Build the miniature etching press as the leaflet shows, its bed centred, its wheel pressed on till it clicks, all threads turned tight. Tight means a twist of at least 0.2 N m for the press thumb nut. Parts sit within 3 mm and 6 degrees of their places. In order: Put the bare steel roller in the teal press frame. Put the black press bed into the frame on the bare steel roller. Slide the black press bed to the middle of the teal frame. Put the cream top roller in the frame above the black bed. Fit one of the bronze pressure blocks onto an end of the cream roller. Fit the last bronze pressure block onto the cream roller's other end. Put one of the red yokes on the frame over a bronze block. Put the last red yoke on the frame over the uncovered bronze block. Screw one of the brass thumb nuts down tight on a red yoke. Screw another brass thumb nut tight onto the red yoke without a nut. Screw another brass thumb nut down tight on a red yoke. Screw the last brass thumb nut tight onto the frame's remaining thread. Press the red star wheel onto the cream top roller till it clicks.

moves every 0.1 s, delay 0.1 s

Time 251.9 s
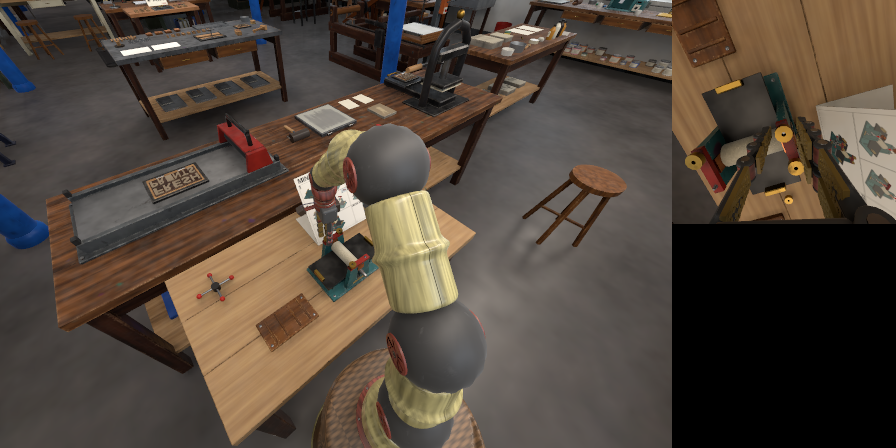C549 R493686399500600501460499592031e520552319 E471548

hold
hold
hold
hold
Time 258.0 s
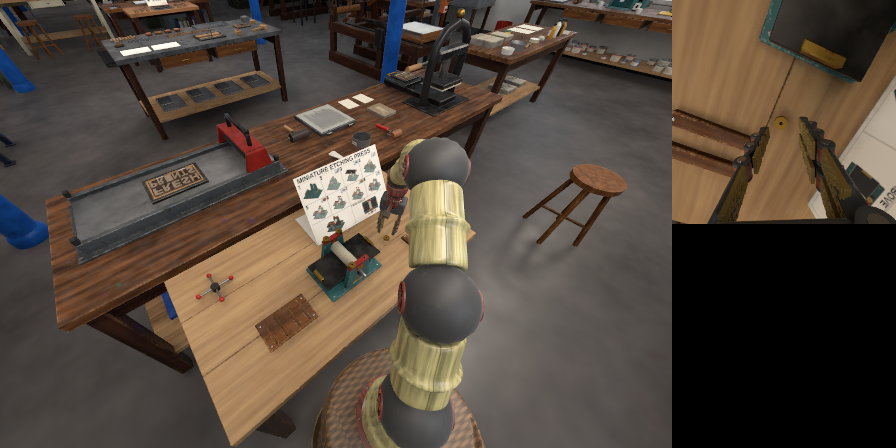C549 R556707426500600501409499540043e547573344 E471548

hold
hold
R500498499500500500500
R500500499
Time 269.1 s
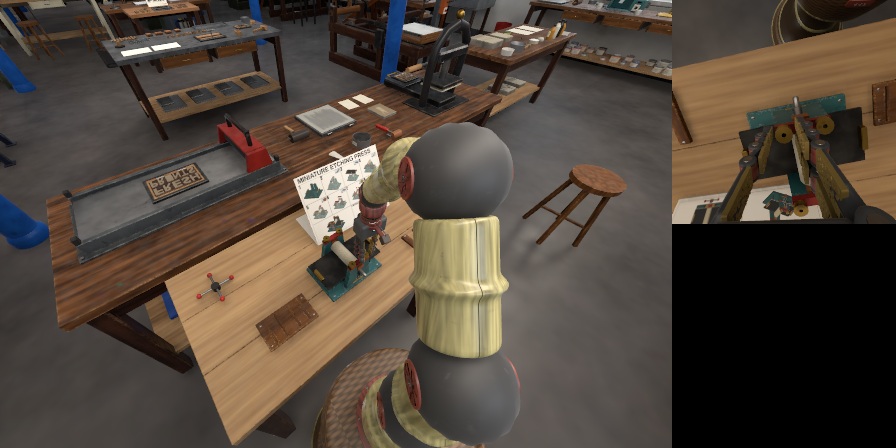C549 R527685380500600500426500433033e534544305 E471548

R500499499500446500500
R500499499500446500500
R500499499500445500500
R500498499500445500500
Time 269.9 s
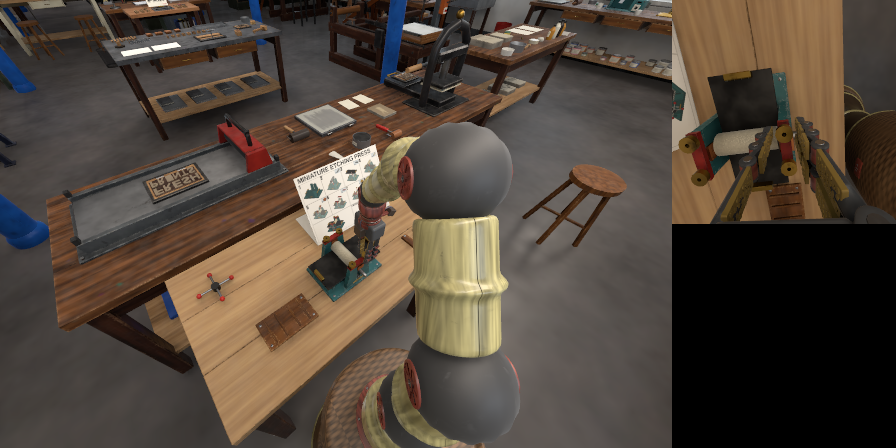C549 R527685381501600500572500431033e534544305 E471548

R500499498500449500500
R500498498500469500500
R500498499500489500500
hold
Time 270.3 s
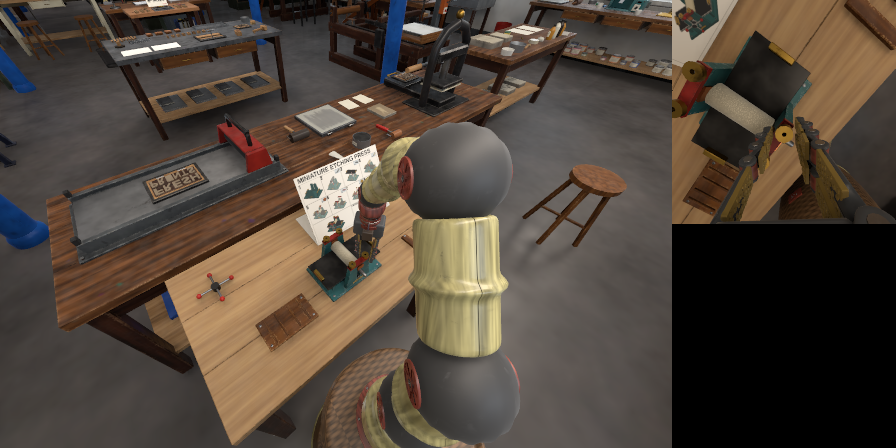C549 R527685380500600500599500483033e534544305 E471548

R500499499500500500467
hold
hold
hold
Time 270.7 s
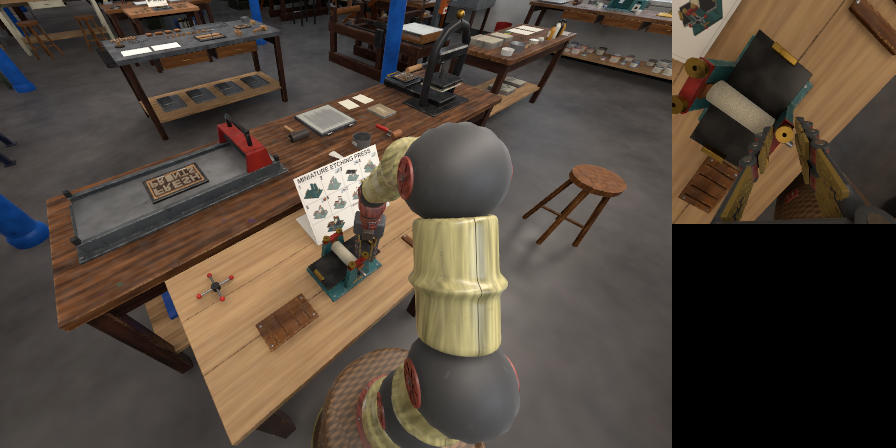C549 R527686381500600500599500483029e534545305 E471548

hold
hold
hold
hold
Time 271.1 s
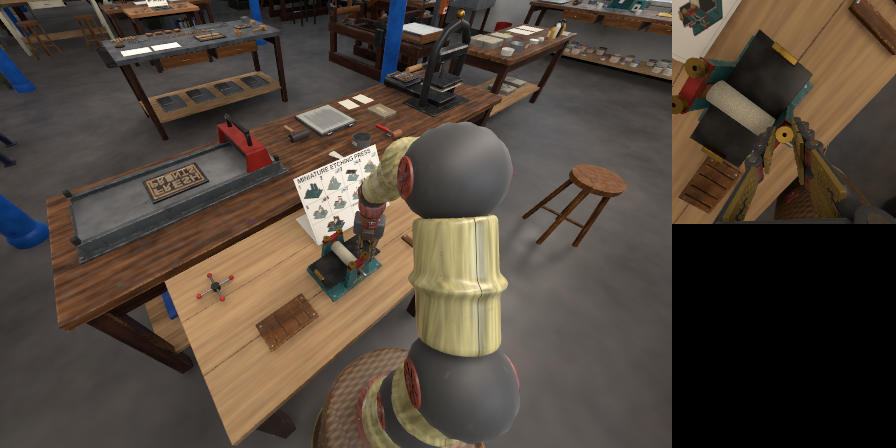C549 R527686381500600500599500483023e534545305 E471548

hold
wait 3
R501498498
hold
hold
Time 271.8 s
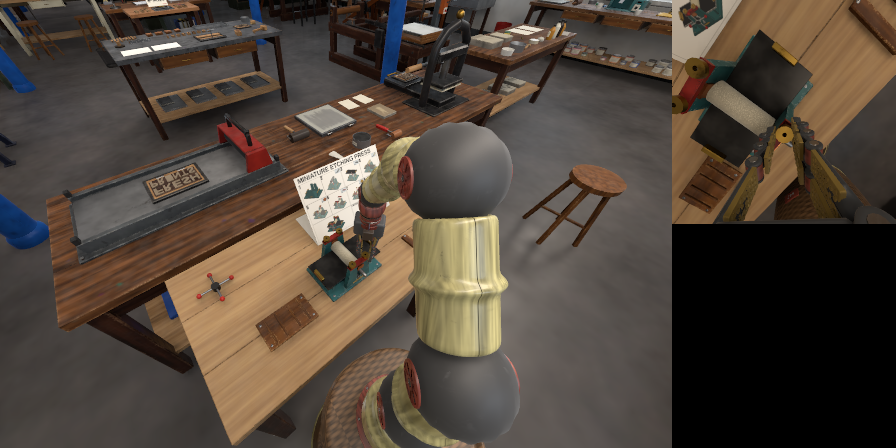C549 R527686380500600500599500483023e534544305 E471548

R501499499500523500500
R501499499500546500500
R501499499500554499500
R501499498500554499500
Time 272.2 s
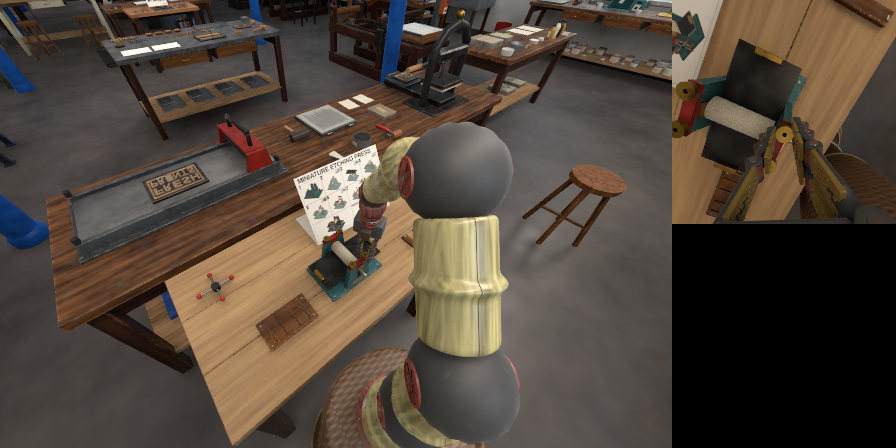C549 R527686381500600500582500443023e534545305 E471548

R501499498500554499500
R501499498500555500500
R501499498500555500500
R501499498500555499500
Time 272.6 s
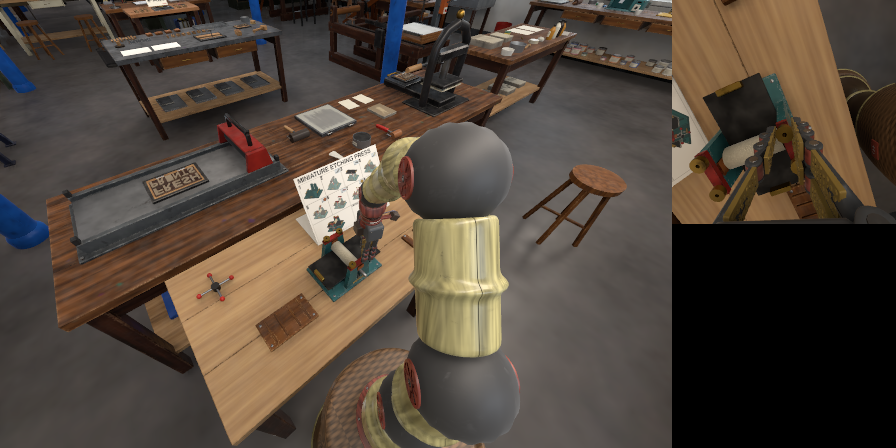C549 R527686380500600500514500401023e534544305 E471548

R501499498500554499500
R501499498500554500500
R501499498500555500500
R501499498500555500500
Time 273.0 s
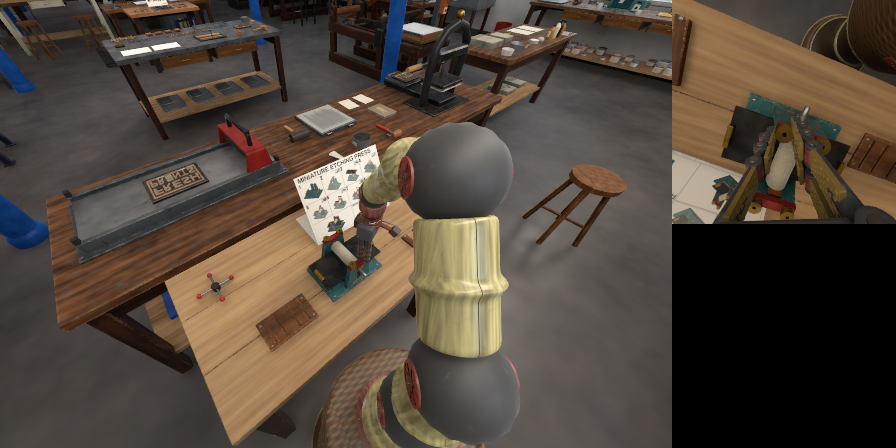C549 R527686380500600500437500422023e534544305 E471548

R501499498500554500500
R501499498500554500500
R501499498500555500500
R501499498500555499500
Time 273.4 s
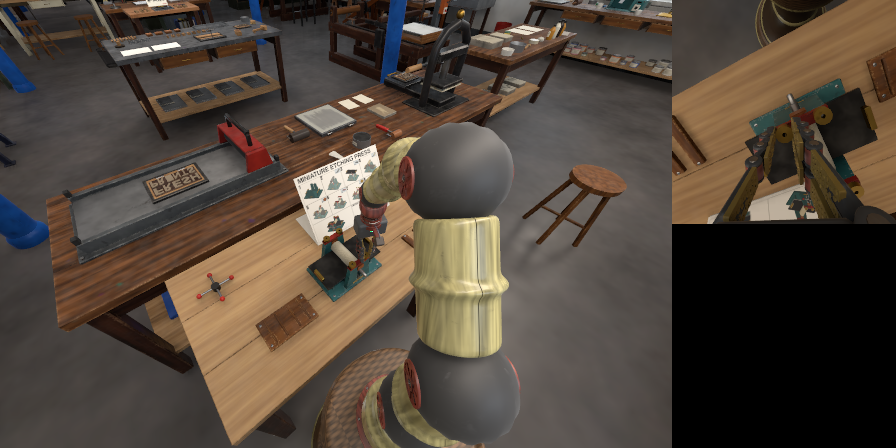C549 R527686380500600500400500493023e534544305 E471548

R500499498500554499500
R500499498500554500500
R500499498500555500500
R500499498500555500500
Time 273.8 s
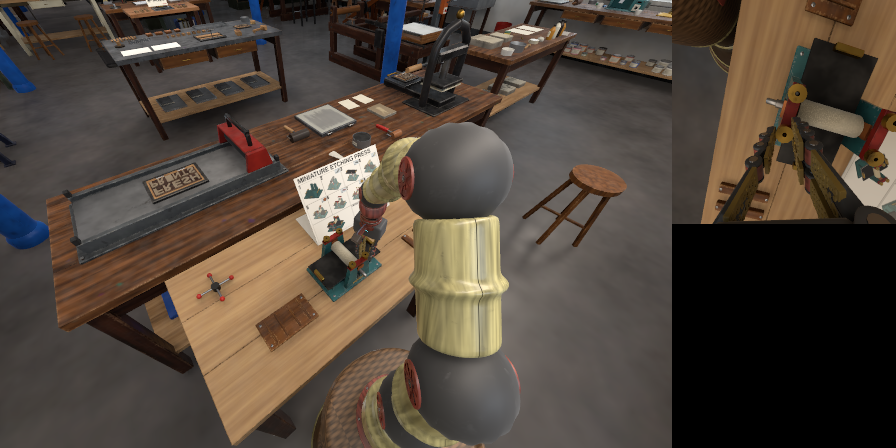C549 R527686380500600500427500568023e534544305 E471548

R500499499500554500500
R500498499500554499500
R501499499500555499500
R501499499500555500500
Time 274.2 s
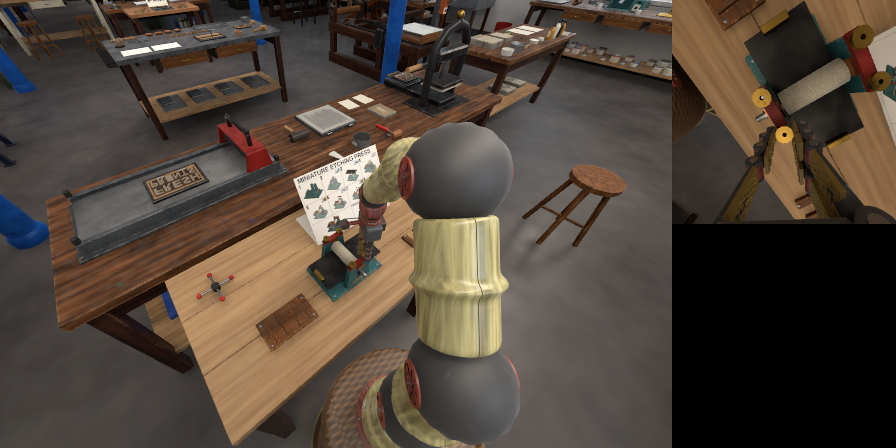C549 R527686380500600500500500600023e534544305 E471548

R501499499500555500500
R501499499500554500500
R501499499500554499500
R501498499500551499510
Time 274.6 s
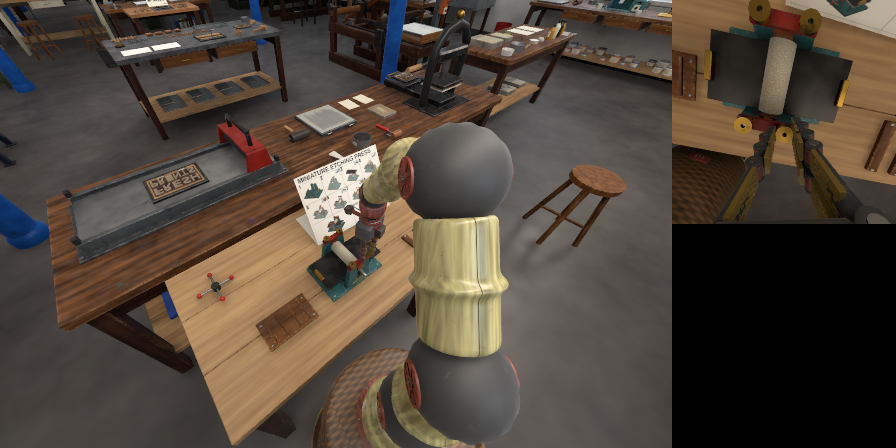C549 R527686380500600500574500568023e534545305 E471548

R501498499500532500500
R501498499500511500500
hold
hold
